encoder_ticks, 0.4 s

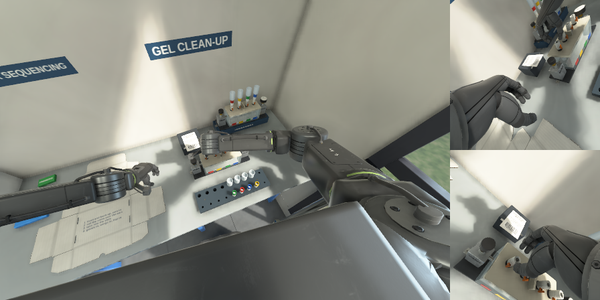R joints 57 25 -87 98 23 -71 76, 514 -19 952, 0 0 -100, 99 12 0, 27, tips 13 19 105, 20 59 105, 5 59 105, -8 33 55, -18 33 50. L joints 85 63 -124 129 21 -48 80, 416 198 983, 0 0 -100, -95 30 0, 28, tips 13 -19 105, 20 -60 106, 5 -60 105, -8 -34 55, -18 -33 50. Torso joints 874. Base. Head -14 56. Camera 123 -16 1532, 54 -14 -83, -24 -97 0
2698,2334,1058,3168,2309,1235,2907,27,13,19,105,20,59,105,5,59,105,-8,33,55,-18,33,50,3020,2768,639,3517,2283,1498,2959,28,13,-19,105,20,-60,106,5,-60,105,-8,-34,55,-18,-33,50,874,0,0,2048,1889,2686

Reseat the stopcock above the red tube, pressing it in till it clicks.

2697,2338,1058,3169,2309,1238,2906,27,13,19,105,20,59,105,5,59,105,-8,33,55,-17,33,50,3019,2764,641,3518,2284,1494,2962,28,13,-19,105,20,-60,105,5,-60,105,-8,-34,55,-18,-33,50,874,0,0,2048,1889,2685
